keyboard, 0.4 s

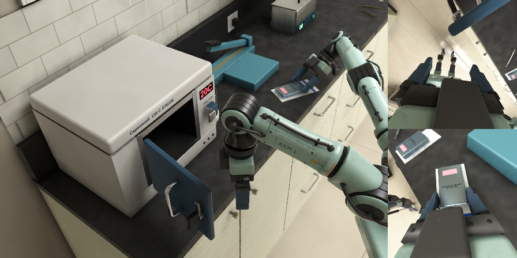R 355 945 1292, -71 65 -27, -36 0 93, 67. L 52 714 588, 0 100 0, 1 0 100, 94. Camera 1871, -5 67 74, 100 8 0

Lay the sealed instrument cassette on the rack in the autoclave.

R> a5 r19 s7 e1 x10 L> a6 r1 s6 i2 e4 j4 x11
